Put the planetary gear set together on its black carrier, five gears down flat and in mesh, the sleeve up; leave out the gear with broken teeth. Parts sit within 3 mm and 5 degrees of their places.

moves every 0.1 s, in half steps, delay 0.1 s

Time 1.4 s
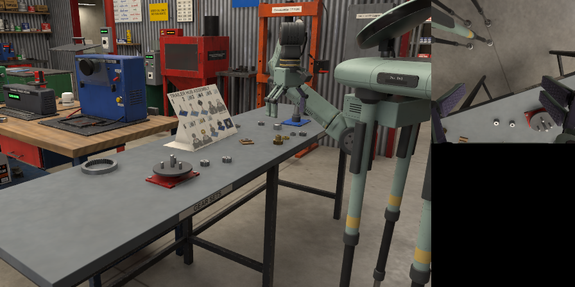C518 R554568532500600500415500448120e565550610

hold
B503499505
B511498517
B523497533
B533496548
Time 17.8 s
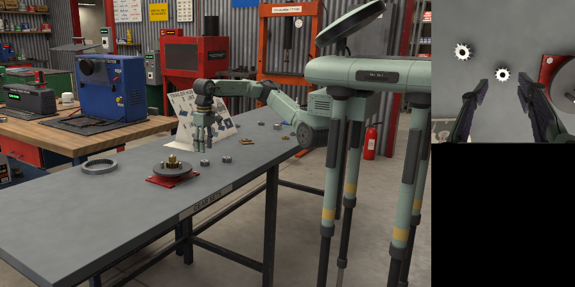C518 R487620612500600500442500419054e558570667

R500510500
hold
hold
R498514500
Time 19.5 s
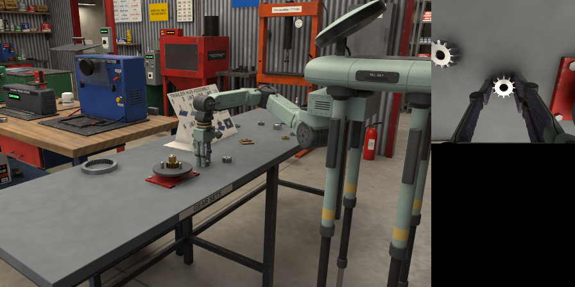C518 R487634612500600500441500419038e558576668

R498436496
R495410490
R487404475
R475416457
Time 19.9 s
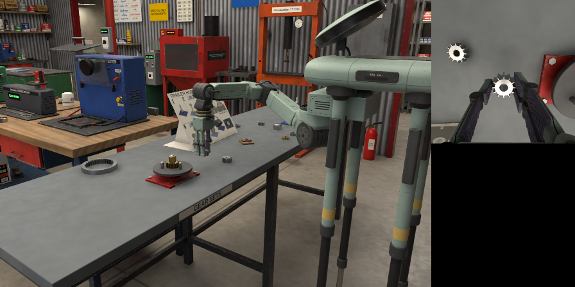C518 R485618610500600500441500419038e556569665

R464436434502502500500
R457458418
R451478409500502500500
R451492409
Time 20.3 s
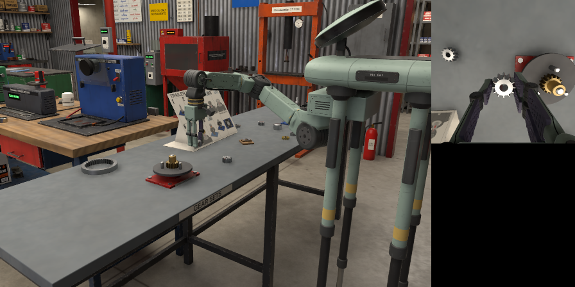C518 R477608594501600500440501420038e543563653

R450498407500502502500
R453502413500504502500
R462512428
R471522446
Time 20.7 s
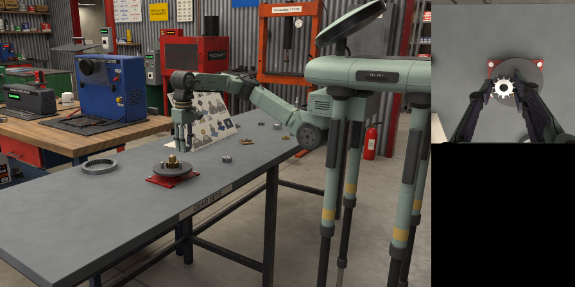C518 R468608577501600501439501421038e532562642

R482532471
R493530490
R500522500
hold
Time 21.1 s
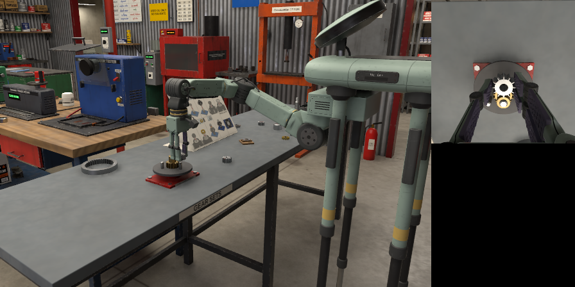C518 R465614572500600500439500421038e526565637

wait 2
R500500500
R498504500
R498508500
R500512500
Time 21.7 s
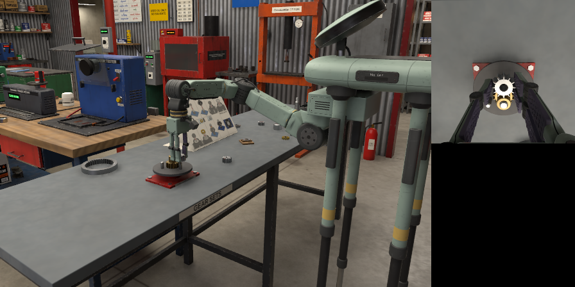C518 R464615572500600500439500421038e526566637

R500512500
R500510502
R500510500
R500512500
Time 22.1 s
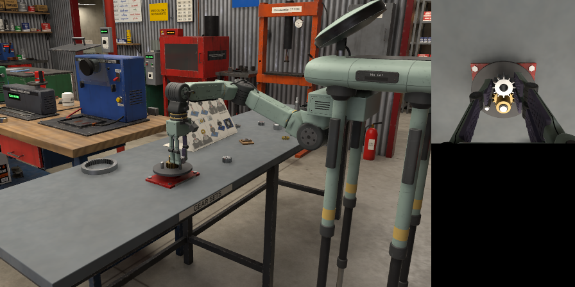C518 R464617572500600500439500421038e526566637

R500512500
R500510500
R500510500
R500510500
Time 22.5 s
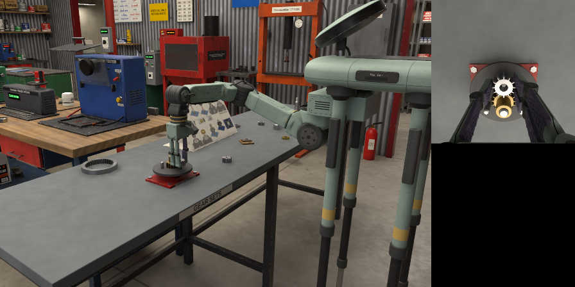C518 R464620572500600500439500421038e526568638

R500510500
R500510500
R500512500
R500510500
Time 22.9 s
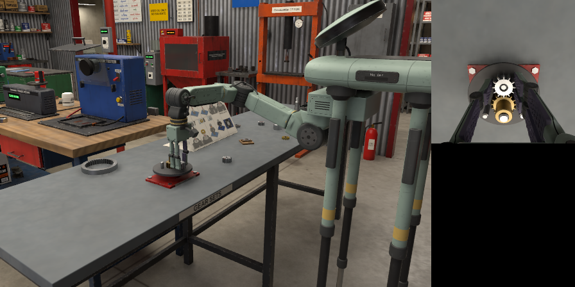C518 R464623572500600500439500421038e525569638

hold
hold
R500502500500500500510
R500502500500500500509
